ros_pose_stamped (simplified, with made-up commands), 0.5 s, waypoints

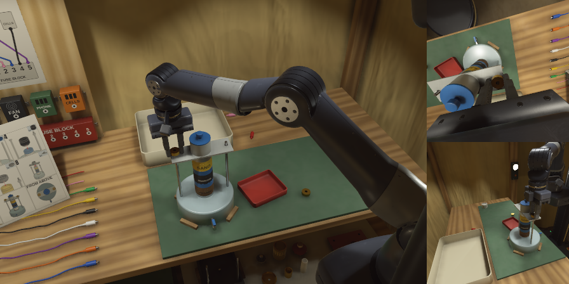R 524 437 1060, 0 0 -100, -6 100 0, 26. Base. Camera -299 498 1761, 75 -16 -64, -24 -97 -5
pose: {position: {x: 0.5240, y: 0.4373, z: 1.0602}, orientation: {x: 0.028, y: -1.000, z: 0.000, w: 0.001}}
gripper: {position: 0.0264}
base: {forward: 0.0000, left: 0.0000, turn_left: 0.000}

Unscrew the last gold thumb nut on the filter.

pose: {position: {x: 0.5242, y: 0.4374, z: 1.0604}, orientation: {x: 0.266, y: -0.964, z: 0.001, w: 0.002}}
gripper: {position: 0.0207}
